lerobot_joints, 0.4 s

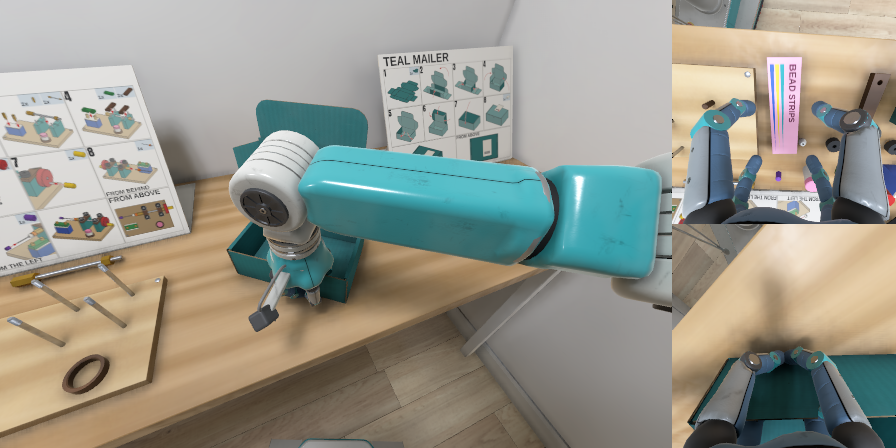R joints 46 -1 -67 74 35 -89 48, 363 49 835, 10 -2 -99, 88 47 8, 1, tips 0 -7 123, 8 0 123, 0 7 123, -7 0 123. L joints -35 75 3 120 65 -70 -1, 195 518 895, -1 0 -100, -94 35 1, 80, tips 0 47 123, 48 0 124, 0 -47 123, -47 0 123. Torso joints 569. Base. Head 1 43. Camera 158 1 1168, 73 1 -69, 1 -100 0
{"right_j1.pos": 46.0, "right_j2.pos": -0.7, "right_j3.pos": -67.2, "right_j4.pos": 74.1, "right_j5.pos": 35.4, "right_j6.pos": -88.8, "right_j7.pos": 47.6, "right_grip.pos": 1, "right_thumb_x.pos": 0.0, "right_thumb_y.pos": -7.3, "right_thumb_z.pos": 122.9, "right_index_x.pos": 8.2, "right_index_y.pos": 0.0, "right_index_z.pos": 122.7, "right_middle_x.pos": 0.0, "right_middle_y.pos": 6.8, "right_middle_z.pos": 123.0, "right_ring_x.pos": -7.0, "right_ring_y.pos": 0.0, "right_ring_z.pos": 122.8, "left_j1.pos": -35.1, "left_j2.pos": 74.6, "left_j3.pos": 3.1, "left_j4.pos": 119.8, "left_j5.pos": 64.8, "left_j6.pos": -69.7, "left_j7.pos": -1.4, "left_grip.pos": 64, "left_thumb_x.pos": 0.0, "left_thumb_y.pos": 47.1, "left_thumb_z.pos": 123.3, "left_index_x.pos": 47.9, "left_index_y.pos": 0.0, "left_index_z.pos": 123.6, "left_middle_x.pos": 0.0, "left_middle_y.pos": -46.8, "left_middle_z.pos": 123.1, "left_ring_x.pos": -46.8, "left_ring_y.pos": 0.0, "left_ring_z.pos": 123.1, "t1.pos": 568.8, "forward.pos": 0.0, "left.pos": 0.0, "turn_left.pos": 0.0, "pan.pos": 0.8, "tilt.pos": 43.2}

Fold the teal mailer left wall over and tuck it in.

{"right_j1.pos": 45.8, "right_j2.pos": 0.0, "right_j3.pos": -67.1, "right_j4.pos": 75.8, "right_j5.pos": 35.4, "right_j6.pos": -89.6, "right_j7.pos": 48.0, "right_grip.pos": 2, "right_thumb_x.pos": 0.0, "right_thumb_y.pos": -8.3, "right_thumb_z.pos": 122.9, "right_index_x.pos": 10.4, "right_index_y.pos": 0.0, "right_index_z.pos": 122.7, "right_middle_x.pos": 0.0, "right_middle_y.pos": 8.0, "right_middle_z.pos": 123.2, "right_ring_x.pos": -8.2, "right_ring_y.pos": 0.0, "right_ring_z.pos": 122.9, "left_j1.pos": -35.1, "left_j2.pos": 74.6, "left_j3.pos": 3.1, "left_j4.pos": 119.8, "left_j5.pos": 64.8, "left_j6.pos": -69.7, "left_j7.pos": -1.4, "left_grip.pos": 56, "left_thumb_x.pos": 0.0, "left_thumb_y.pos": 44.8, "left_thumb_z.pos": 123.3, "left_index_x.pos": 44.6, "left_index_y.pos": 0.0, "left_index_z.pos": 123.6, "left_middle_x.pos": 0.0, "left_middle_y.pos": -42.4, "left_middle_z.pos": 123.1, "left_ring_x.pos": -42.5, "left_ring_y.pos": 0.0, "left_ring_z.pos": 123.1, "t1.pos": 568.8, "forward.pos": 0.0, "left.pos": 0.0, "turn_left.pos": 0.0, "pan.pos": 0.7, "tilt.pos": 43.2}
